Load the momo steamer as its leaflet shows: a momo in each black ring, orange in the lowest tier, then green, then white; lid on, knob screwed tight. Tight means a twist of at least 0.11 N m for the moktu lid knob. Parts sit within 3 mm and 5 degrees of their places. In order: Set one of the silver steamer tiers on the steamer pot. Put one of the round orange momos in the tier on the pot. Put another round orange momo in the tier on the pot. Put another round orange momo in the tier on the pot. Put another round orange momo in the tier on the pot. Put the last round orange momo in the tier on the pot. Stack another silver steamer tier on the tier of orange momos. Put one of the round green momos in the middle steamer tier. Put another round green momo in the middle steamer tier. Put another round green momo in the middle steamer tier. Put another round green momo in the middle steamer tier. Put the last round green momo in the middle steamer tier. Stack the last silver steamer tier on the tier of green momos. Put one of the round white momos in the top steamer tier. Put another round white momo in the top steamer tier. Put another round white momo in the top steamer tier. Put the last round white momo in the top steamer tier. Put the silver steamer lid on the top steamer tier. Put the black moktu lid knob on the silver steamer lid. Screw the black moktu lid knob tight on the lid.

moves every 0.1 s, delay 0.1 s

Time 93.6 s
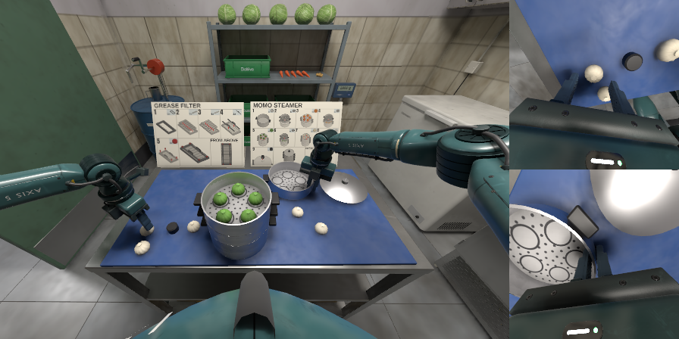C540 R556623367500600501587501451007e589541305 L414618323500600500589500454056e372544265 E500540

hold
hold
hold
R500488500e500490500
R500474500 Le500496502
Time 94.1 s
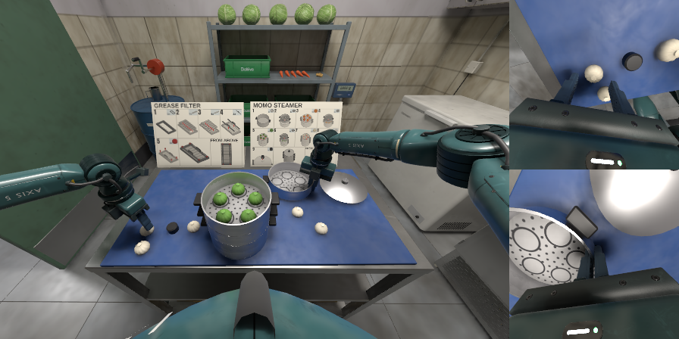C540 R556623367500600500587500451004e589541305 L414618323500600500589500454056e372544265 E500540

R498459501
R497451499
R494448495
R492449491
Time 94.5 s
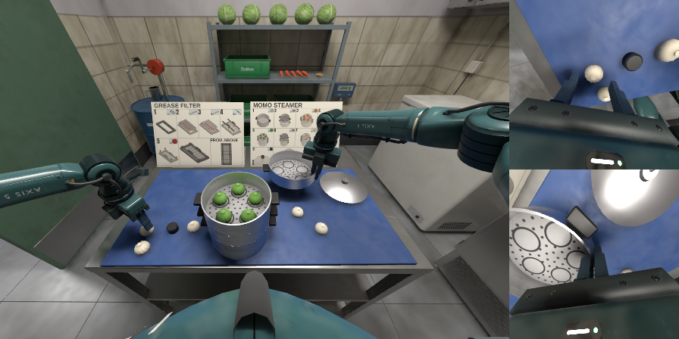C540 R555605367500600500587500451004e591531304 L414618323500600500589500454056e372543265 E500540

R487451487
R482455482
R477459476
R474465472
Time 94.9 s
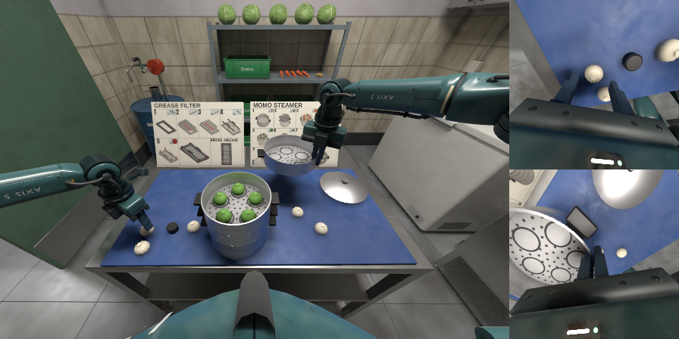C540 R549584359501600500587500451004e593520300 L414618323500600500589500454056e372543265 E500540

R471471469
R469475466
R467480464e496481493
R466484463e493482494
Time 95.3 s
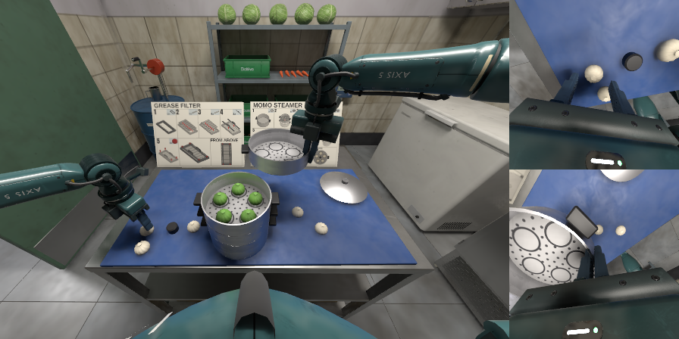C540 R536572345501600500587499451004e593511296 L414618323500600500589500454056e372543265 E500540

R466488463e492485496
R465492462e490487498
R464495462500499502500e487488499
R466499463e485489500
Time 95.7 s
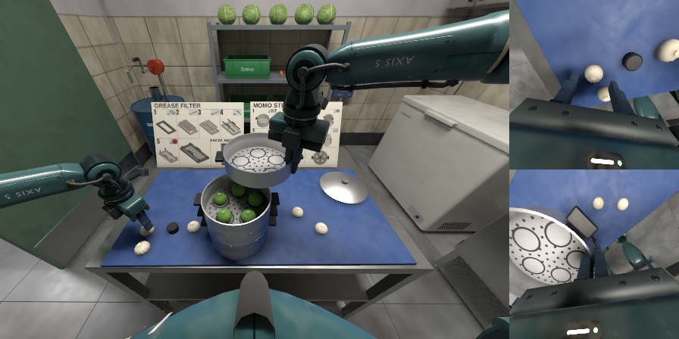C540 R521568328501600501587499451004e588504295 L414619323500600500589500454056e372543265 E500540

R470505467
R477511474501500501500
R486515484
R493515493
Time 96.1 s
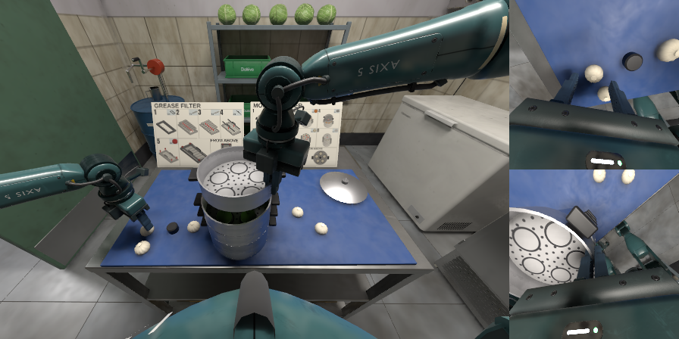C540 R509572315501600501587500451004e581501296 L414619323500600500589500454056e372543265 E500540

R497510498
hold
hold
hold
R500503499500502502500
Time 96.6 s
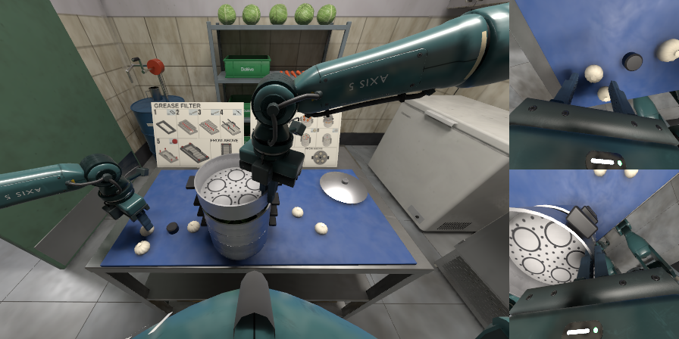C540 R508576314501600501587500451004e579502297 L414619323500600500589500454056e372543265 E500540

R499508498500504502500
R499510498501503501500
R499509499501501501500
hold
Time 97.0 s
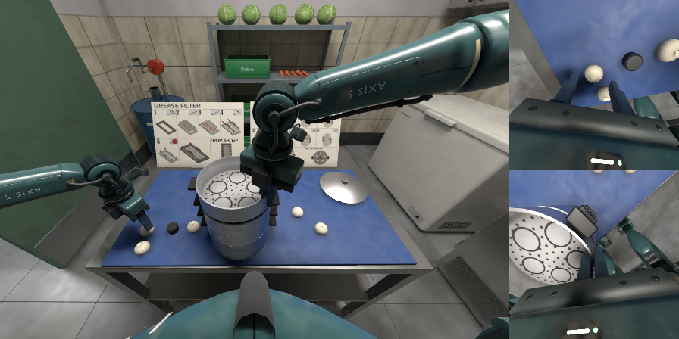C540 R508579313500600501585501448004e579503298 L414619323500600500589500454056e372543265 E500540

hold
R500499500
hold
L500501500
R500501500 L500508501
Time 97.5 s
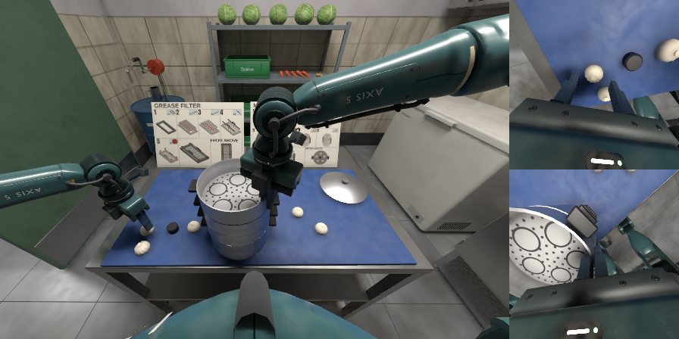C540 R508580313500600501585501448004e579503298 L414619323500600500589500454056e372543265 E500540

R500502500 L500515502
R499503501 L500518501
R499502500 L500518500500500501492
L500514500
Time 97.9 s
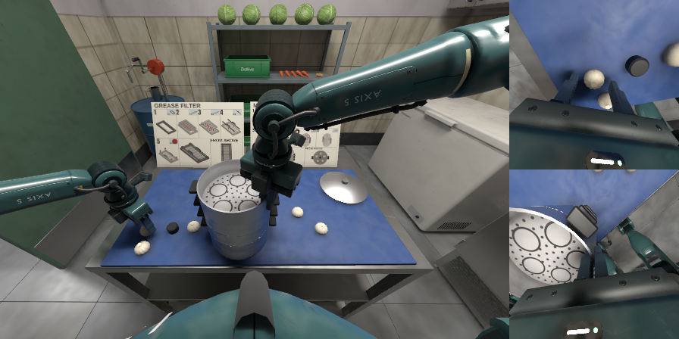C540 R508581313500600501585501448004e578504299 L414625324500600500589500454056e373544267 E500540

L500509500
L500505500
hold
hold
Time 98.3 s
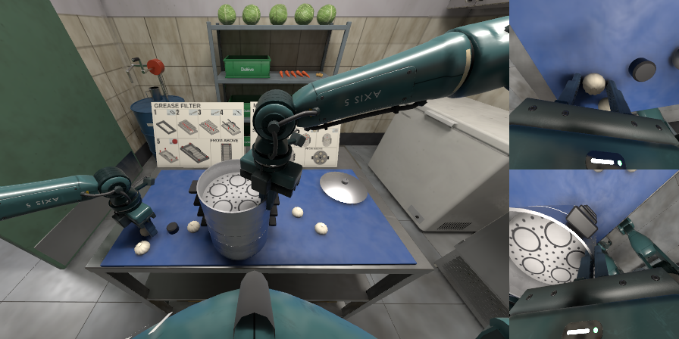C540 R508581313500600501585501448004e578504299 L414629324499600500589500454048e373546268 E500540

R500502500500500500520 L500499500500500499486
hold
R500502500
hold
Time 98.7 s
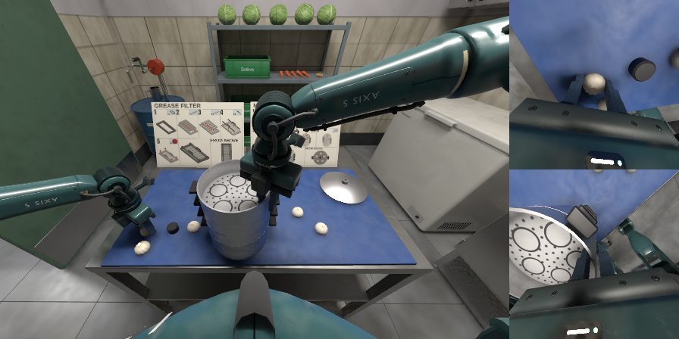C540 R508582313500600501585501448021e578504299 L415629324500600500589500454037e373546268 E500540

L500500500500500501496
hold
L500500500
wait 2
R500487500 L500487500
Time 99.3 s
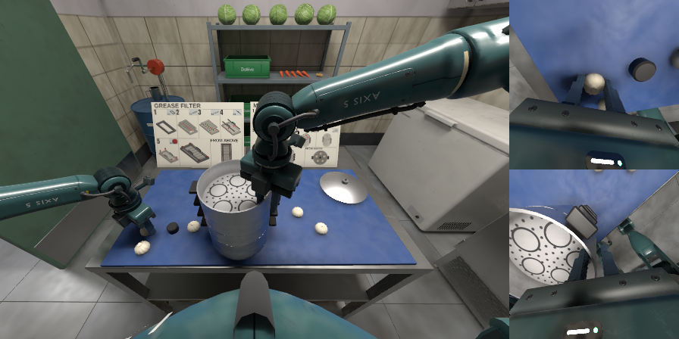C540 R508582313500600501585501448024e578504299 L414629324499600500589500454035e373546268 E500540

R503475501500499500500 L502473500
R512468503500493500500 L508461498
R523469506500487500532 L515453497500501500500
R536485510500480500500 L521452497
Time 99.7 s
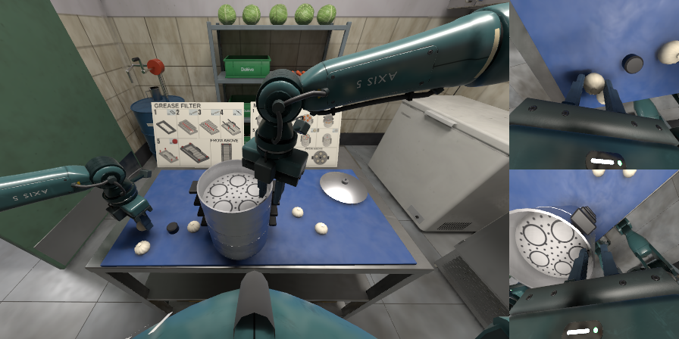C540 R510572314500600501588501452024e582501296 L416618324500600500589500454035e373543266 E500540

R544504512500474499500 L527454496500501499500
R546518513499473499500 L531457496499502499500
R544526512499474499500e534523490 L534458495499502500500e511482518
R541531511500476500500e529522489 L536460494500502500500
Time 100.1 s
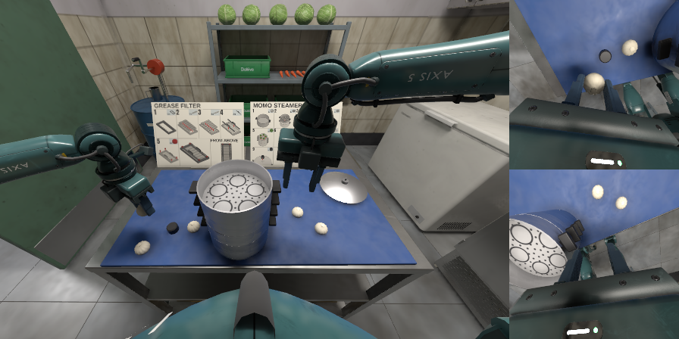C540 R528572319500600500599501486051e598508291 L427597322500600500587500452035e374538269 E500540

R539535509501477500500 L538460494500502500500
R535538508500479499500 L539463494499502500500
R530541508500482499500 L541465494499502500500
R524545507500485500500 L542467493500503499500
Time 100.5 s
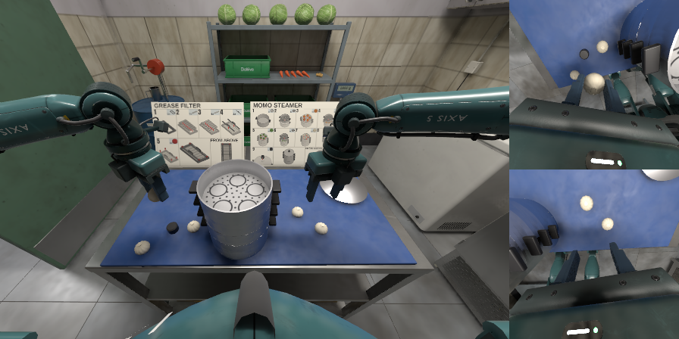C540 R547589324500600500597500524056e611521286 L446577319499600500586500449035e383527282 E500540

R519547505500489500500 L544468493500503499500
R512543503501493500500 L546472493500502500500e533476524
R506538501 L547479492500502500500e536478523
R502530500500499500500 L546496492500503499500e534489522
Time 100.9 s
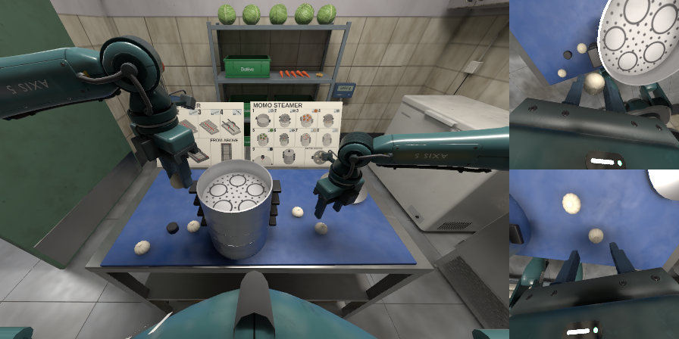C540 R554607326500600500593500538056e614529287 L463565316499600500584501446035e394520290 E500540

R500521500 L541514494499503499500e530498520
R500511500 L526529496
L512537498
L503533499
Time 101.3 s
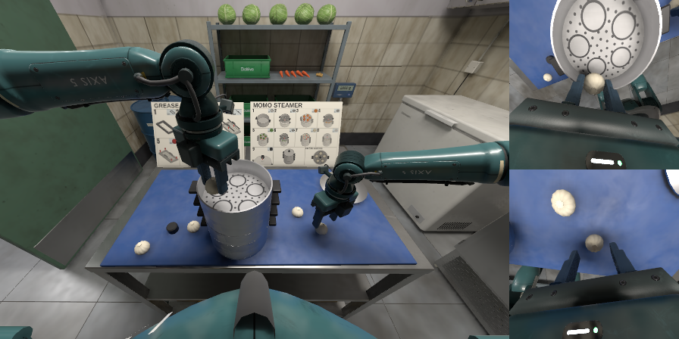C540 R554617326500600500592501539056e613533288 L480570313499600499582500443035e407518298 E500540

L500525500
L500514501
hold
hold
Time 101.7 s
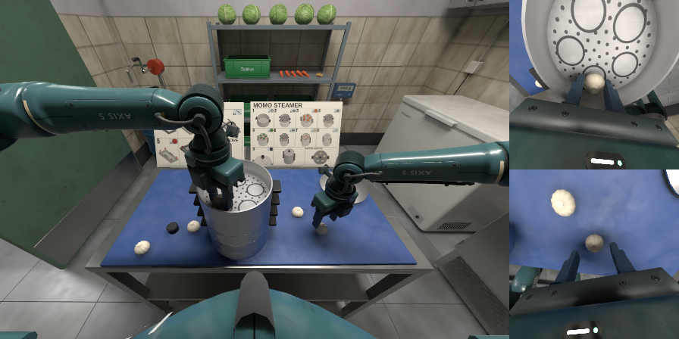C540 R554617326500600500592500539056e613533288 L481581313500600499582500443035e407523300 E500540

hold
L500500500
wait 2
R500508500 L500503501
R501516500 L499506501
R501519500e497505504 L499507501
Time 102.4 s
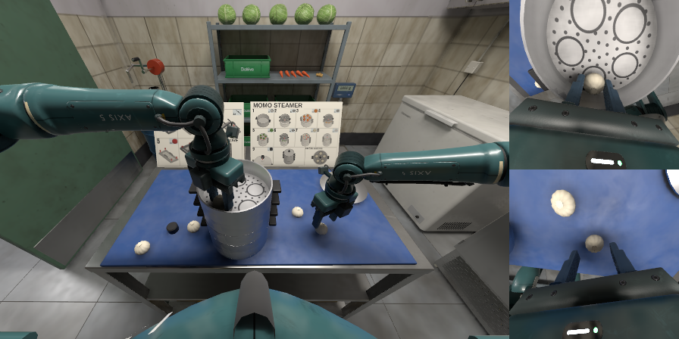C540 R554618326500600500592500539056e613534289 L481582313500600500582500443035e407524301 E500540

R500518500500500500492 L500506500
R500514500 L500504500
R500510500
hold
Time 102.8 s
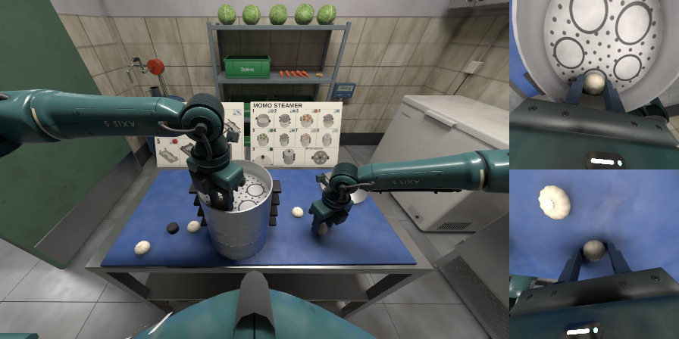C540 R554626326500600499592500539048e611537291 L481584313500600499582500443035e407525301 E500540

R500501500
R500500500501500500486 L500501500501500500517
hold
hold
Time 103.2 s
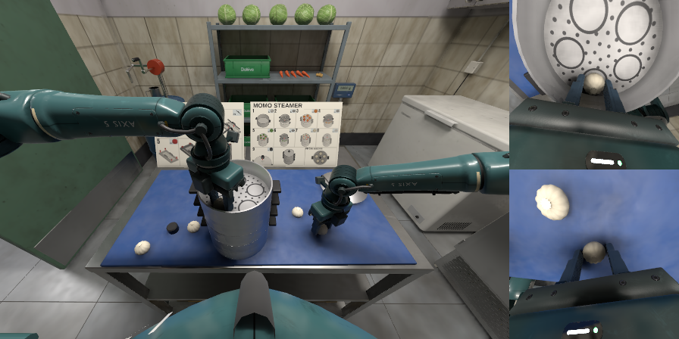C540 R554627326500600500592500539040e611537291 L481584313500600500582500443035e407525301 E500540

hold
hold
R500500500500500500497
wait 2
R500487500 L500487500
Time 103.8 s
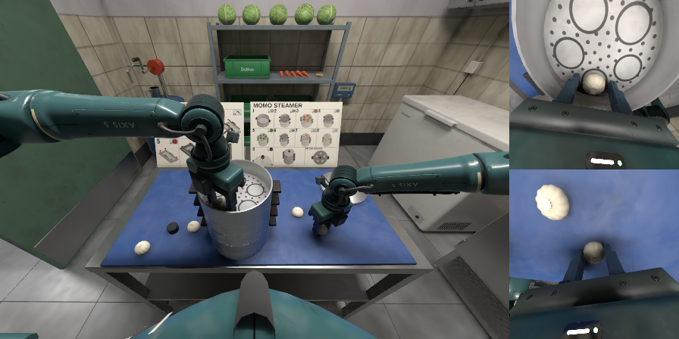C540 R554627326500600500592500539036e611537291 L481584313500600500582500443052e407525301 E500540

R500473500 L498473500
R498460500 L490464499500499500500
R497453501500499500500 L480463498499498500500
R494449501499498500500e500476494 L466477497499496500500
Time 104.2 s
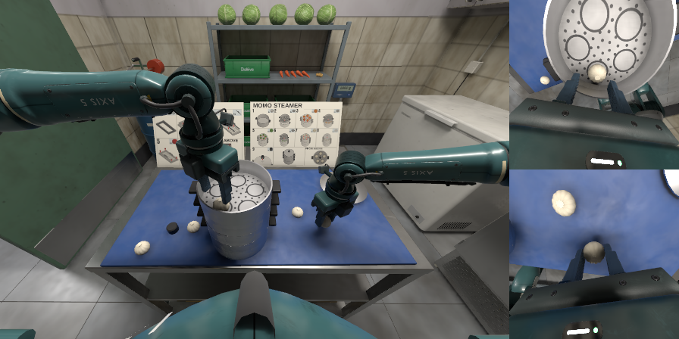C540 R554614326500600501592500539036e613533288 L478572313500600500583500444052e405521298 E500540

R490449501499497500500 L454495497500494500504
R484450501500495499500 L449509496500494500500e461511469
R478452501500493499500 L450518496500494501500e462514467
R472456502500491500500 L452524497500494501500
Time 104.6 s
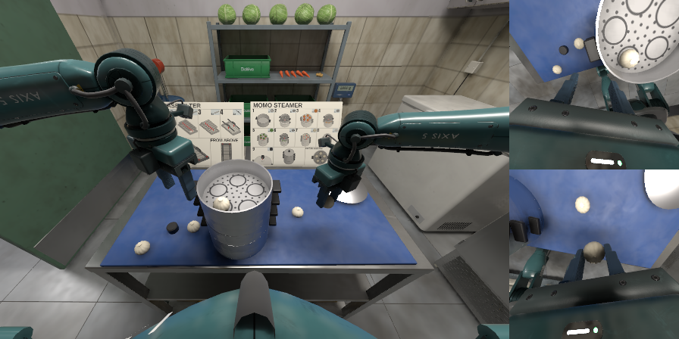C540 R548591326500600500589500545036e612522286 L458571312501600500587500451056e390522287 E500540

R466461502500489500500 L454528497500494501500
R460465502499487500500 L455532497500494501500
R456470502499486500500 L458533497500495500500
R453477502500485500500 L460535497500495500500
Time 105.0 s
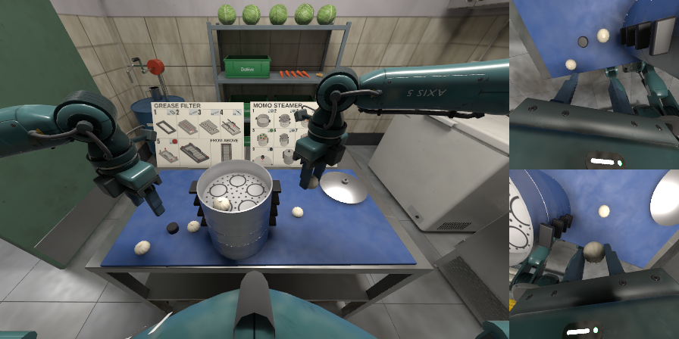C540 R530572327500600500578500562036e598512294 L436586310500600500592500460056e374534268 E500540

R451481502500484501500e459488516 L463537497500495501500
R449485502500484501500 L467541498500496501500
R448489503501484500500 L472543498500497500500
R447495503500483500500 L480542498500497500500
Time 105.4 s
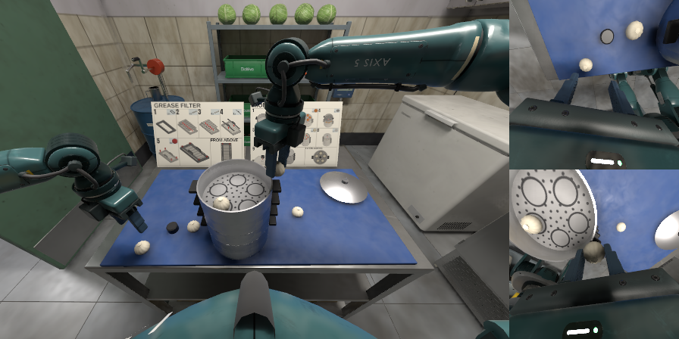C540 R510566327500600500563500578036e583509300 L422601309500600500594500465056e369539258 E500540

R447499502500483500500 L489538499e498505498
R448505502501483501500 L496530500e501503503
R451511502501484501500 L498521501e501502504
R461520502500487501500 L500511500
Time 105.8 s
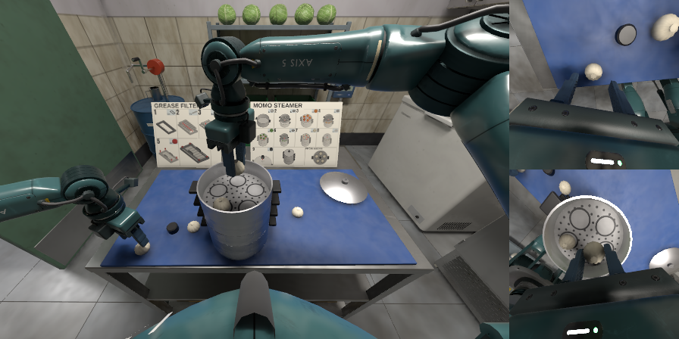C540 R487567328500600500540500592036e561510305 L418617309500600500594500467056e369543255 E500540

R472527502500491501500
R485528501501495500500
R495523500
R499513500
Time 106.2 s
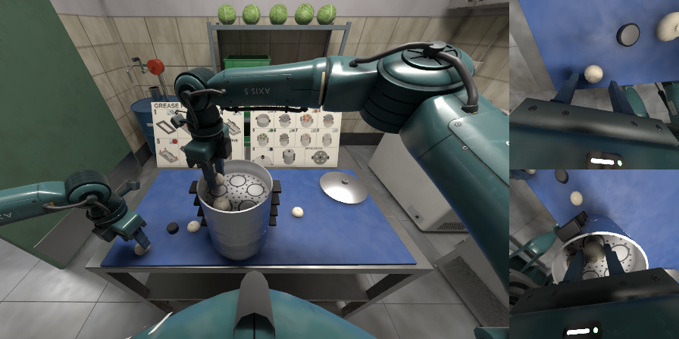C540 R476577328501600500529500596036e548517307 L418619309500600500594500467056e369543256 E500540

R500504500
hold
hold
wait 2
R501504500 L499508501
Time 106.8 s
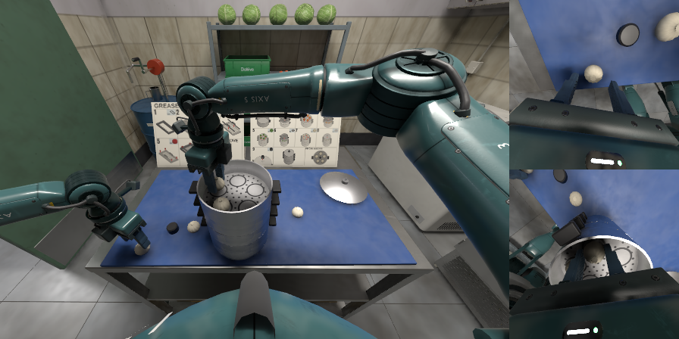C540 R476580328500600500529500596036e548518308 L418618309500600500594500467056e369543256 E500540

R501507500 L499516501
R500508500 L499519501
R500506500 L500518500500500500492
R500504500 L500514500
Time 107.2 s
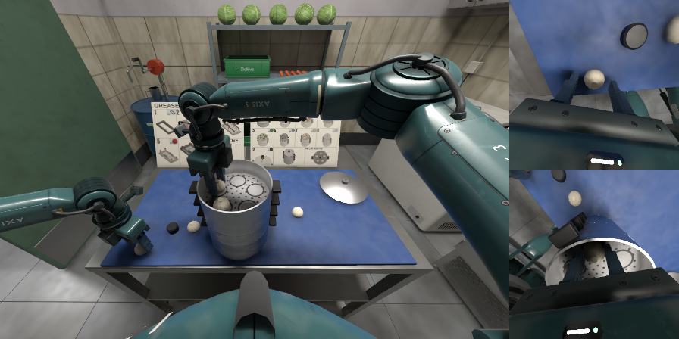C540 R476583328500600500529500596036e548520308 L418626309500600500594500467052e369545258 E500540

L500509500
L500505500
hold
hold
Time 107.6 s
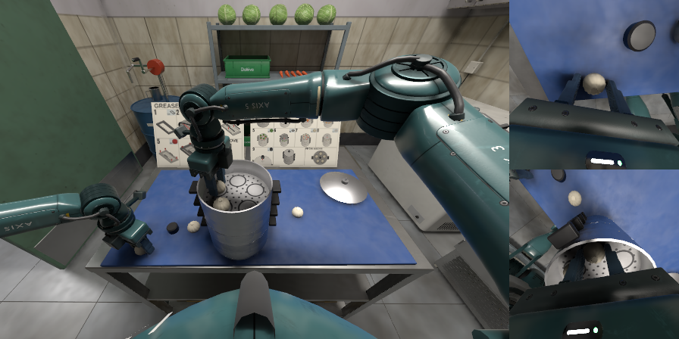C540 R476583328500600500529500596036e548520308 L418629309500600500594500467048e370545259 E500540

R500501500500500500516 L500500500500500500486
hold
hold
hold
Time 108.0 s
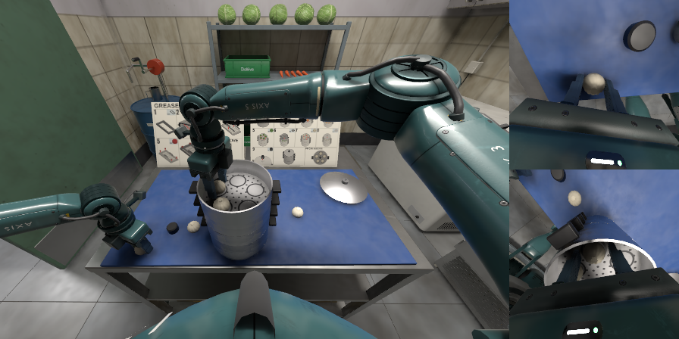C540 R476583328500600500529500596052e548520308 L418629309500600500594500467037e370545259 E500540

R500500500 L500500500500500500496
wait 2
R501489500 L500487500
R504476501 L500473500
R514469503500501500500 L501461501
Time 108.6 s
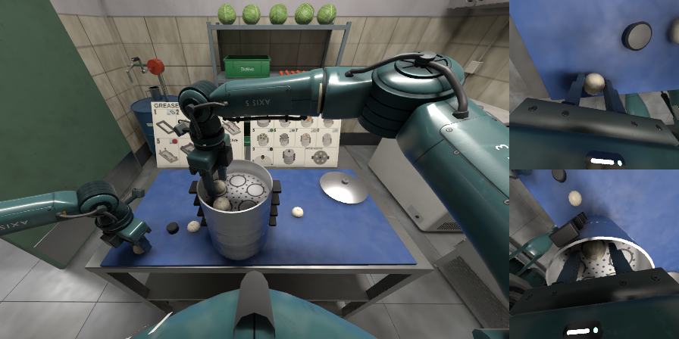C540 R476580328500600500529500596052e548519308 L418625309500600500594500467036e370545258 E500540

R526468505500502500500 L504453501
R537475507500503500500 L508450503500499500500
R544483509500504500504 L512450504500498500500
R547491510499504500500e541494494 L517452507499497500500e506485516
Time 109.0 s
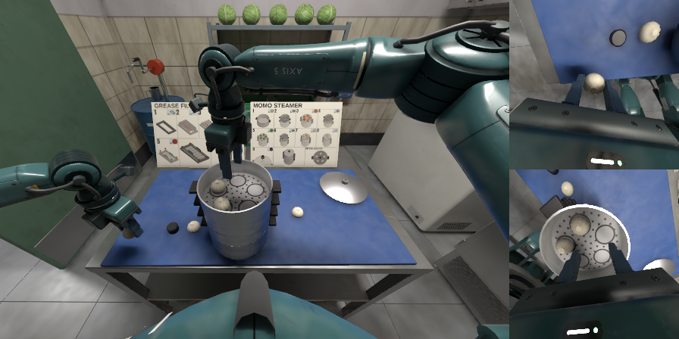C540 R489568331500600501532499595052e559513306 L420604310500600501595500468036e369541255 E500540

R549496510499504500500 L523454509499497500500e509483524
R550501509500504500500 L529457511500496500500e514480530
R549506509500505499500 L533462513500495500500e517480533
R548511509500505499500 L537466515500495500500
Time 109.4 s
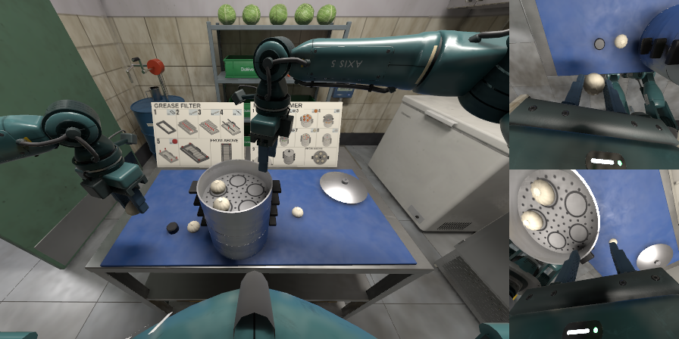C540 R511566335499600500539500592056e577512303 L431584314500600500596500474036e372534265 E500540

R547516509500504499500 L540469516500494499500
R543523509499503500500 L543473516500494499500
R539529508499503500500 L545477517500494500500
R533536506500503500500 L546482518500494500500
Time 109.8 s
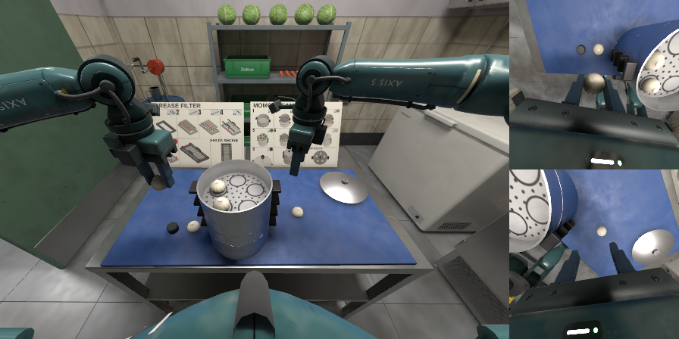C540 R531575339499600500544501590056e593517299 L449571321500600500598500482036e383526281 E500540

R527541505 L547485519500493499500e539483530
R518545503500501499500e510517498 L548489519500493499500e541485527
R511546501500501499500e504516501 L548494519500493500500e543489526
R506542501500501500500 L547504519500493500500
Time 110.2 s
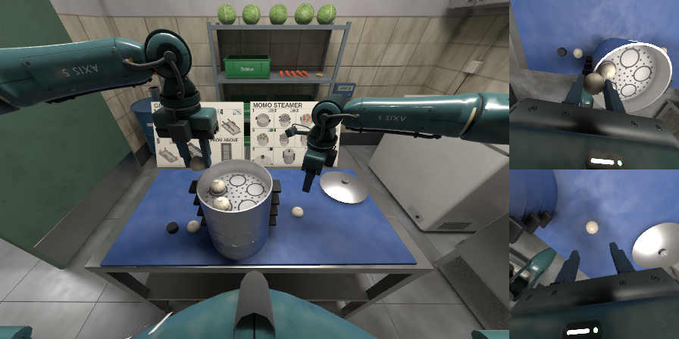C540 R541593341500600500546500589056e600525297 L470565330500600499600500493036e401518295 E500540

R503536500 L544513517501494499500
R501527500 L532524513501496499500
R500520500 L519532508501497500500
R499511500 L508530504
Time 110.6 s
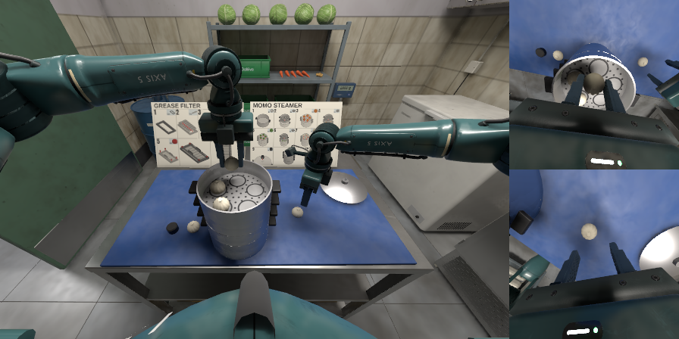C540 R542608342500600500547501588056e601532298 L487572336500600499600500501036e418519304 E500540

L503523501
L500513500
hold
hold
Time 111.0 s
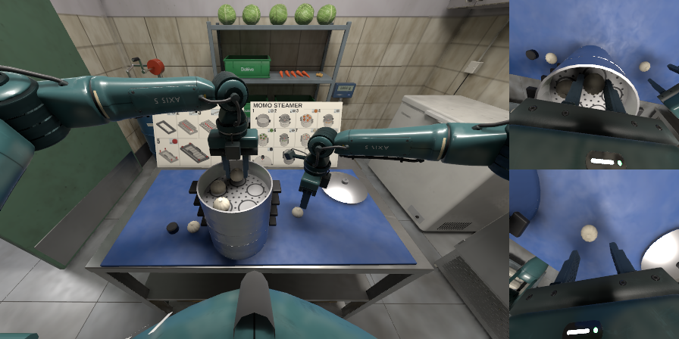C540 R542610342500600500547500588056e600534299 L488581337500600500600500502036e420524306 E500540

L500500500
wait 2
L500504501
L500507502
L500508501
